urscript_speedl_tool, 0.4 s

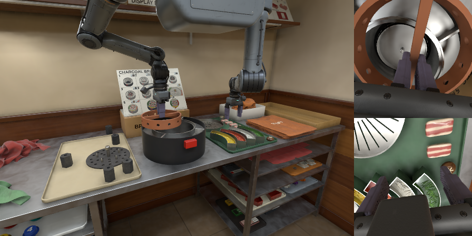R 355 345 1118, 0 100 0, 90 0 44, 94. L -83 260 882, 0 100 0, -44 0 90, 14. Base. Camera 448, 0 30 95, 100 1 0

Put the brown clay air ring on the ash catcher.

speedl(in_tool([0.000, 0.000, 0.000, 0.00, 0.00, 0.00]), a=5) # right
rq_move(0) # right
speedl(in_tool([-0.113, -0.058, 0.002, -0.01, -0.02, -0.03]), a=5) # left
rq_move(254) # left
set_base([0.000, 0.000, 0.000])
